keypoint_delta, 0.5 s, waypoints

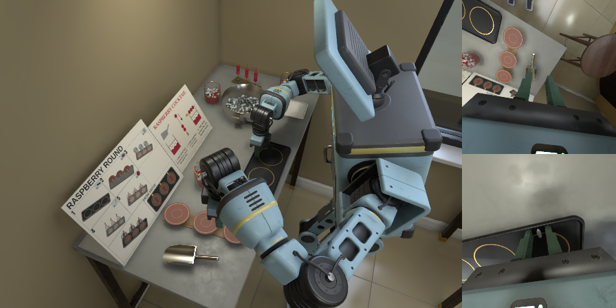R 131 1093 1022, 0 100 0, 38 0 92, 26. L -18 788 495, 0 100 0, -14 0 -99, 27. Base. Camera 1970, 1 74 68, 100 -1 0

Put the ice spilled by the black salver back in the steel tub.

R500500500501500504497500496 L500499500500501500500501500 B500500500
